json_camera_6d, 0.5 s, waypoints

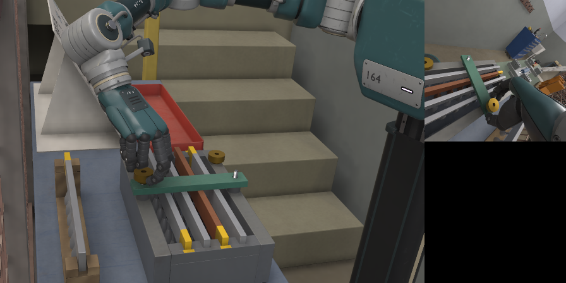R -111 46 868, -9 90 42, 79 33 -52, 36, tips 15 21 125, 24 72 126, 6 72 125, -10 41 66, -22 39 59. Base. Camera 549, 10 -90 -43
{"arm": {"position": [-0.111, 0.046, 0.868], "rotation": [0.608, -0.282, 0.742, 0.788, 0.326, -0.522], "gripper": 0.036, "thumb": [0.015, 0.021, 0.125], "index": [0.024, 0.072, 0.126], "middle": [0.006, 0.072, 0.125], "ring": [-0.010, 0.041, 0.066], "little": [-0.022, 0.039, 0.059]}, "base": [0.000, 0.000, 0.000]}

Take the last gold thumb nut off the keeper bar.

{"arm": {"position": [-0.111, 0.046, 0.869], "rotation": [0.607, -0.282, 0.743, 0.789, 0.326, -0.521], "gripper": 0.026, "thumb": [0.015, 0.027, 0.125], "index": [0.023, 0.066, 0.126], "middle": [0.006, 0.068, 0.125], "ring": [-0.010, 0.041, 0.066], "little": [-0.021, 0.039, 0.059]}, "base": [0.000, 0.000, 0.000]}
